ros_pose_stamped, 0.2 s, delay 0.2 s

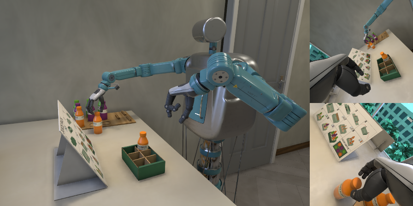R 618 -313 992, 0 0 -100, 91 41 0, 46, tips 15 16 124, 21 77 125, 4 77 125. L 431 377 1170, 10 -17 -98, -49 85 -20, 17, tips 15 -24 124, 15 -70 125, 6 -43 74. Base. Camera 738 991 1408, -34 -90 -27, -94 35 2
right_pose: {position: {x: 0.6178, y: -0.3134, z: 0.9920}, orientation: {x: 0.541, y: 0.841, z: -0.001, w: 0.000}}
right_gripper: {position: 0.0459}
right_thumb: {thumb_x: 0.0152, thumb_y: 0.0158, thumb_z: 0.1244}
right_index: {index_x: 0.0212, index_y: 0.0768, index_z: 0.1254}
right_middle: {middle_x: 0.0042, middle_y: 0.0766, middle_z: 0.1251}
left_pose: {position: {x: 0.4309, y: 0.3773, z: 1.1703}, orientation: {x: -0.258, y: 0.961, z: -0.096, w: 0.026}}
left_gripper: {position: 0.0173}
left_thumb: {thumb_x: 0.0152, thumb_y: -0.0241, thumb_z: 0.1241}
left_index: {index_x: 0.0150, index_y: -0.0697, index_z: 0.1253}
left_middle: {middle_x: 0.0061, middle_y: -0.0432, middle_z: 0.0738}
base: {forward: 0.0000, left: 0.0000, turn_left: 0.000}

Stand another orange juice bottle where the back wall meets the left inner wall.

right_pose: {position: {x: 0.6178, y: -0.3134, z: 0.9819}, orientation: {x: 0.541, y: 0.841, z: -0.001, w: 0.001}}
right_gripper: {position: 0.0317}
right_thumb: {thumb_x: 0.0153, thumb_y: 0.0230, thumb_z: 0.1244}
right_index: {index_x: 0.0212, index_y: 0.0683, index_z: 0.1252}
right_middle: {middle_x: 0.0043, middle_y: 0.0689, middle_z: 0.1251}
left_pose: {position: {x: 0.4308, y: 0.3774, z: 1.1705}, orientation: {x: -0.258, y: 0.961, z: -0.096, w: 0.026}}
left_thumb: {thumb_x: 0.0151, thumb_y: -0.0244, thumb_z: 0.1241}
left_index: {index_x: 0.0148, index_y: -0.0696, index_z: 0.1252}
left_middle: {middle_x: 0.0059, middle_y: -0.0436, middle_z: 0.0738}
base: {forward: 0.0000, left: 0.0003, turn_left: 0.000}
